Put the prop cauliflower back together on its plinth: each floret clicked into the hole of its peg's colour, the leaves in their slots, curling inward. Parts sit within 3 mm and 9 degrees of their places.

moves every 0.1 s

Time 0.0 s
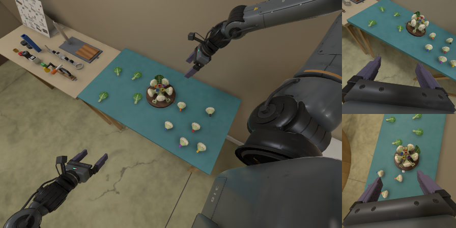C565 R519640378449586503515505599094e603536336 L412667277519566573598493481094e432626161

hold
B499499504
B495496515
B490492529
B485487543
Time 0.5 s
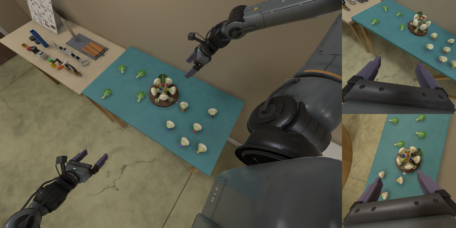C565 R517640378449586503513505599094e603536336 L412667275518566573598493483094e432626161

B481484554
B479481563
B477479569
B476479571
B476479571
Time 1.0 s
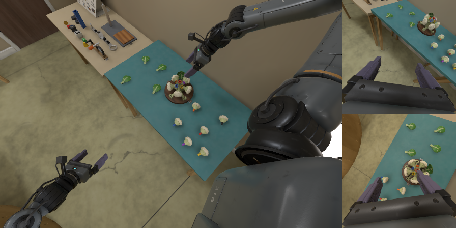C566 R518644380449586502512505599094e605539339 L413670276517566573598493484094e433629163

B478480567
B480482561
B483485551
B487488540
B491492526
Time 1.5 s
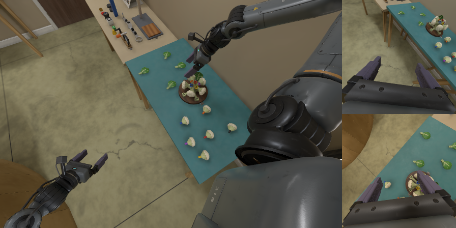C566 R522643377449586503513505599094e607538335 L416670274518566573598493482094e436628160

B496497512
hold
hold
hold
hold
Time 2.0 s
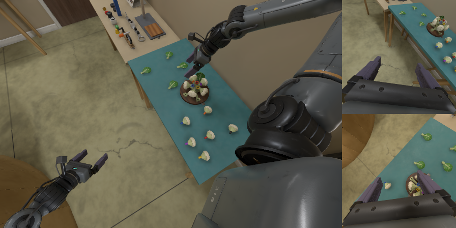C566 R523643377449586503515505599094e607538335 L416670275519566573598493481094e436628160

hold
R506506494500497500481
R513513487500494501500
R521520479500491502500
R527525473500489502500
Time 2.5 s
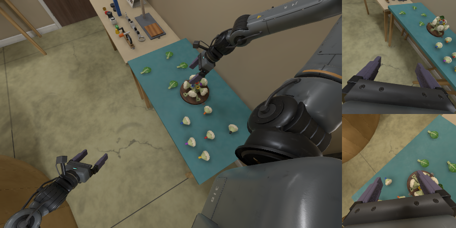C566 R529647366448585498503505600093e608535331 L416667272518566573598493482094e436626156

R530529470500489502500
R531531470500490502500
R531531469500491502500
R531531469500492502500
R531531469500492502500
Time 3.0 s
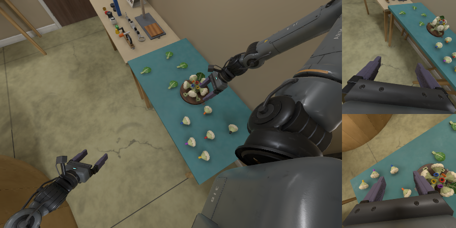C566 R547664349446583488485504599075e608536332 L416667272519566573598493482094e436626156

R531531469500492502500
R531531469500492502500
R531532470500492502500
R531532470500492502500
R529532469500492503500
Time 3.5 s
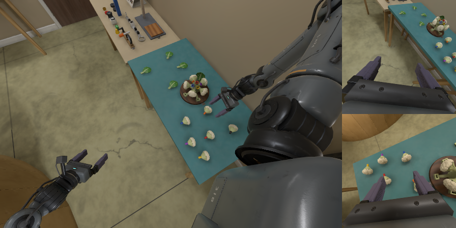C566 R564682332445581480470503595075e607547337 L416667272518566573598493482094e436626156

R528533469500492503500
R527534470500491503500
R523534472500490504500
R517533475500491503500
R509527482500494502500
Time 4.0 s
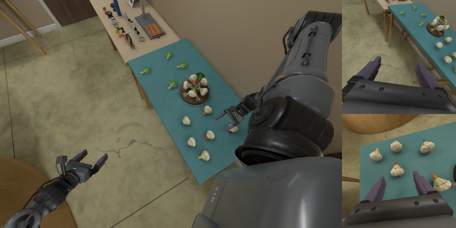C566 R576700317444577470454501589075e604568342 L416667272518566573598493482094e436626156

R503521489500497501500
R500512495
R499505498
hold
hold
hold
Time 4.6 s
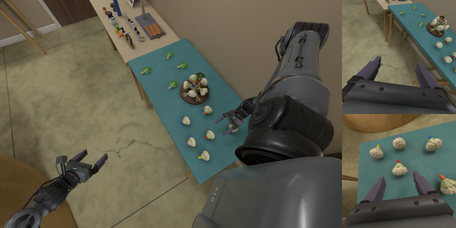C566 R576705315444577469453500588075e602575342 L416667272518566573598493482094e436626156

R497508499
R493516496
R489522494
R488525494501500501500
R488527494
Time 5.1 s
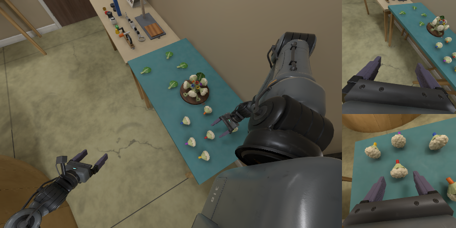C566 R572714313443576470453500588075e600585342 L416667272518566573598493482094e436626156

R489526494500500500500
R490523495
R492518496e491518498
R496510498
R497504500
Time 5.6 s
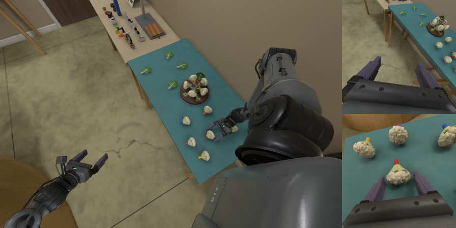C566 R567725310443576469452500588075e596596340 L416667272518566573598493482094e436626156

hold
hold
hold
R500500500500500500475
hold
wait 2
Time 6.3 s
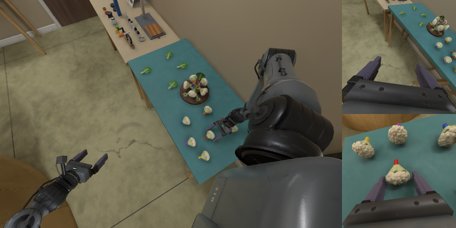C566 R567725310443576470453500588064e596596340 L416667272518566573598493482094e436626156

hold
hold
R500495500
R500485500
R500476503499502499500
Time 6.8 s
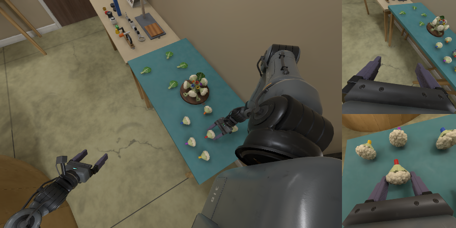C566 R567720310443577470453500588060e597593341 L416667272518566573598493482094e436626156

R499470505496506498500
R497469509491513497500
R496472515486521495500
R495475519484526494500
R495478520483527493500
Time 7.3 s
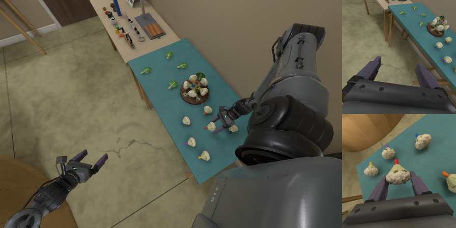C566 R565705318440576474487523596060e601577342 L416667272518566573598493482094e436626156

R494479521482527494500
R493479523481527494500
R493479526481527494500
R492478529482527495500
R492478530482527495500
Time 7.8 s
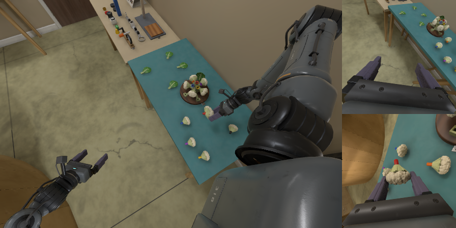C566 R561693332436574479538554575060e604565342 L416667272518566573598493482094e436626156

R492477531481526496500
R492478533480526496500
R491479534480526496500e508486493
R491479535480526497500
R491479535480527497500
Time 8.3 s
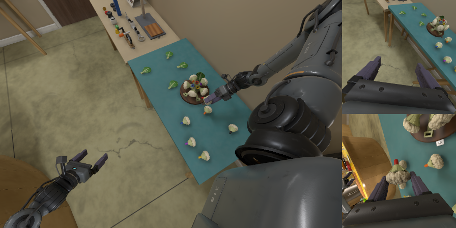C566 R556681351432572484568569523060e607556339 L416667272518566573598493482094e436626156

R491481535480526497500
R491482535479526498500
R491483536479526498500
R491485535479525498500
R491487534479525499500
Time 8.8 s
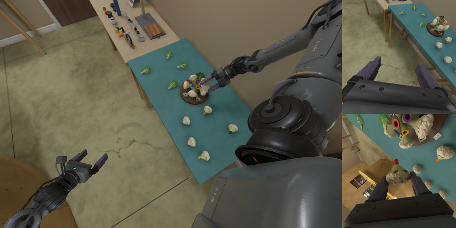C566 R551672370429570490567563461060e609554337 L416667272518566573598493482094e436626156

R491489533479525499500
R492492531478525499500
R492493529478525500500
R493495527478525500500
R494498525478525500500
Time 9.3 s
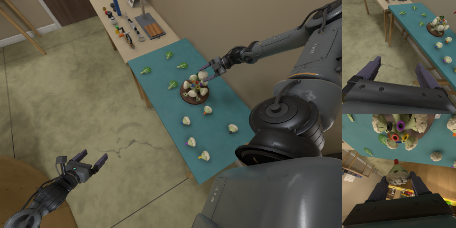C566 R547668386426567496537535414060e609559338 L416667272518566573598493482094e436626156

R494501524478525501500
R494504522478524502500
R495510519481520502500
R496519515486515501500
R498524509491509500500
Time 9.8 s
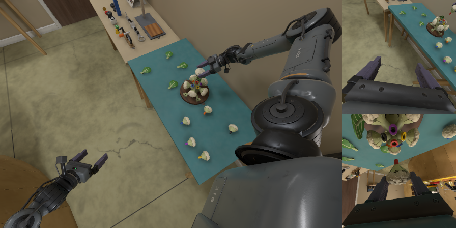C566 R544674397424565500502503400060e604568342 L416667272518566573598493482094e436626156

R499524503496504500500
R500518500
R501510500
R501503500
hold
hold
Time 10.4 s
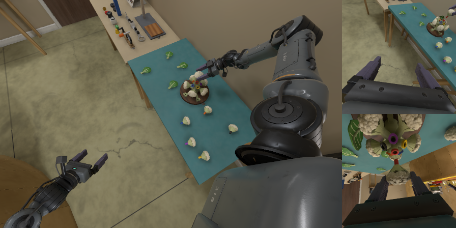C566 R544681397424565501500501400060e598575345 L416667272518566573598493482094e436626156

hold
R500504501
R500508501
R500510500
R500510500
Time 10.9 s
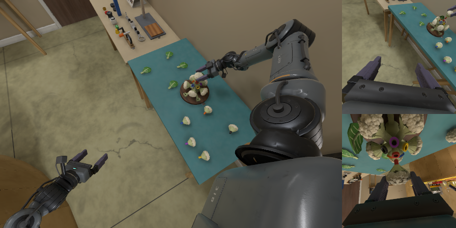C566 R544684397424565500500501400060e596578345 L416667272518566573598493482094e436626156

R501509500
R500508499
R500508500
R500508500
R501508500
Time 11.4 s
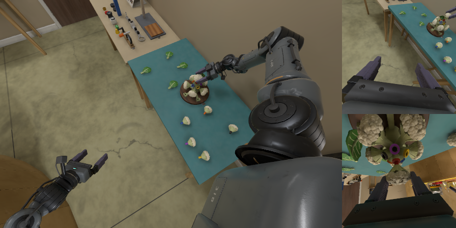C566 R544689397424565500500501400060e592583346 L416667272518566573598493482094e436626156

R500509500
R501510498499500500500
R501511497499500499500
R502513495498500498500
R503517493498500497500
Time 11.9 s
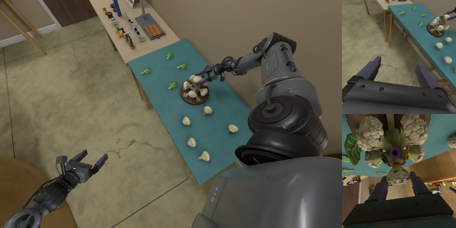C566 R545694400423564500500500400060e591591348 L416670276519566573598493481094e436628159

R503518493
R503519492
hold
hold
R502510496499501497500
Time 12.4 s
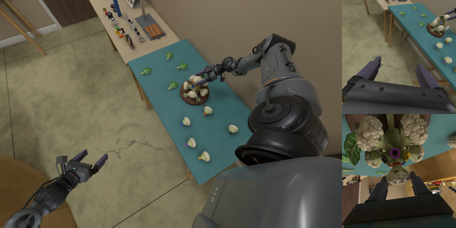C565 R540691399423564499501500400060e587589348 L412667274518566573598493482094e434626157

R500502500501501498500
R500500500501500499500
hold
hold
hold
R501500501501500500510
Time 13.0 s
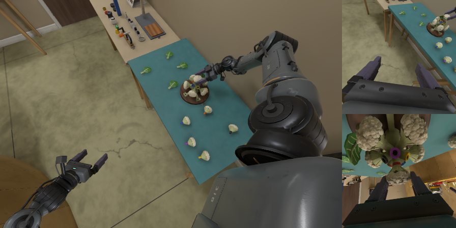C566 R545693400424565500500500400060e591589349 L416669275519566573598493481094e436628160

R501500501501500500507
hold
hold
hold
R500500500
R500499499
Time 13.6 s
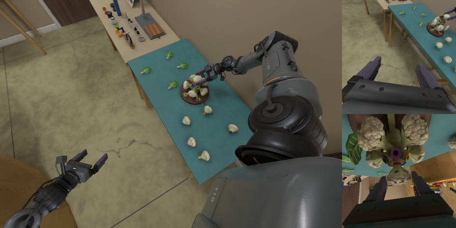C566 R544691397424565500500501400067e591587346 L416667272518566573598493482094e436626156

R504491500
R508482501
R511476501
R514474498500499500500
R521477490501496498500
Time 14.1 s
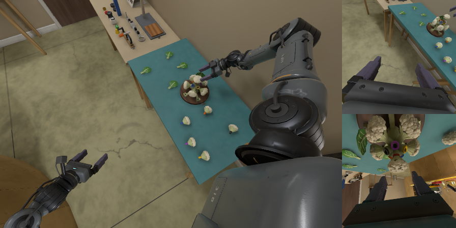C566 R551683400424565500501501400067e598579347 L416670275519566573598493481094e436628160

R527482481502491495500
R533494470504486493500
R536505462505483492500
R537512458504484492500
R536514459503485493500
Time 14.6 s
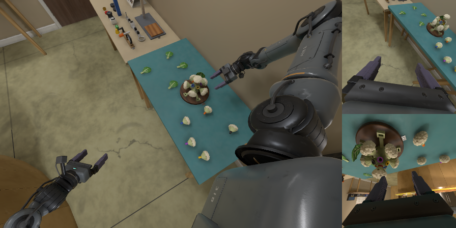C566 R569680378436575487528507404067e607563339 L416667272519566573598493482094e436626156

R536516459502486493500
R535517459502486494500
R535518459502486495500e502498498
R535519459502487495500
R533519460501487496500
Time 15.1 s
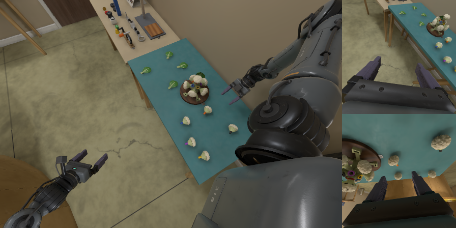C566 R589690355449582475552507415067e608560339 L416667272518566573598493482094e436626156

R534520459501486495500
R533522459501484495500
R532523459500484495500
R528524462500483496500
R524525467500484496500
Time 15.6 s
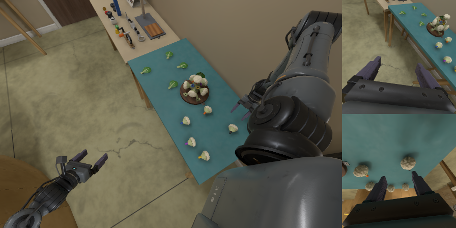C566 R606702333465586462576502435067e605568341 L416667272518566573598493482094e436626156

R515523476500489497500
R506519485499493498500
R502511493
R500505498
hold
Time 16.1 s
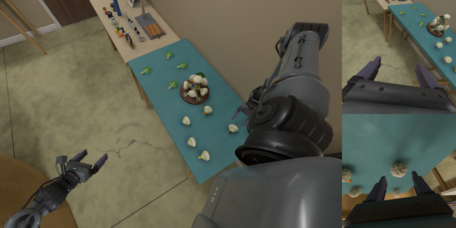C566 R609710327471586459582500442067e602575342 L416667272518566573598493482094e436626156

R500500500
hold
hold
R498508497500500500508
R496517495
R494523492
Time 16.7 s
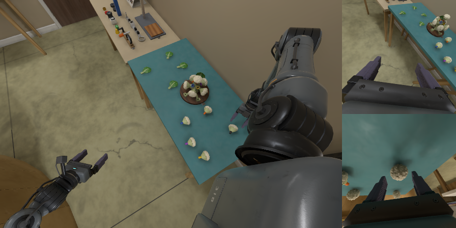C566 R607714326471586459582500442068e601579342 L416667272518566573598493482094e436626156

R494525492501500500500
R495523493
R496519494
R498512497
R499505499
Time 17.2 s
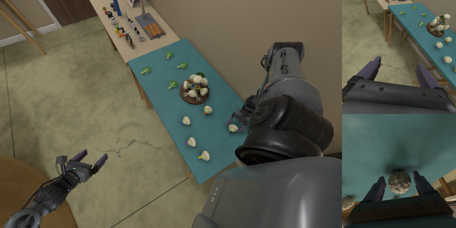C566 R605724323471587459582500442075e599590341 L416667272518566573598493482094e436626156

hold
hold
R500499500500500500475
hold
hold
hold
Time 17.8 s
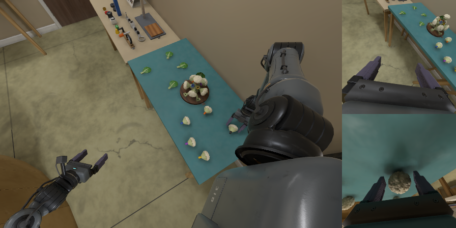C566 R605724323471587459582500442075e598590341 L416667272518566573598493482094e436626156

hold
hold
R500499500
R500491500
R500481501
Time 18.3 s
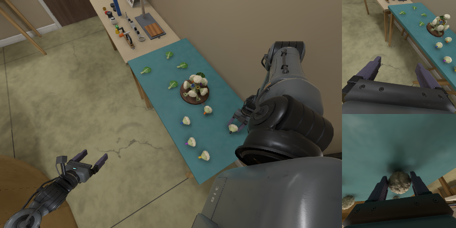C566 R605723322471587459582500442060e599589341 L416667272518566573598493482094e436626156

R499474505501500499500
R498469510502499499500
R496468523504498498500
R494469536507498497500
R491472543508498496500
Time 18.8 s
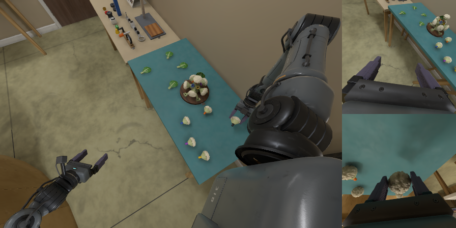C566 R604706333475590466583502444060e604568341 L416667272518566573598493482094e436626156

R489475545507498496500
R488478546507498496500
R488479547507498496500
R486481548506498497500
R485483548506498497500
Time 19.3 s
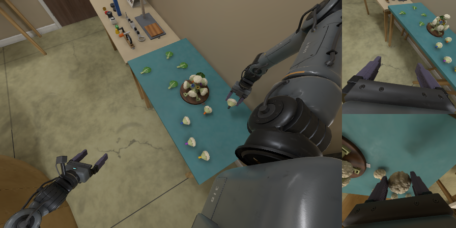C566 R597694358483596477585503448060e606557339 L416667272518566573598493482094e436626156

R484484548506498497500
R484485548506498497500
R483486548506498497500
R481487548506498496500
R480489548506499496500
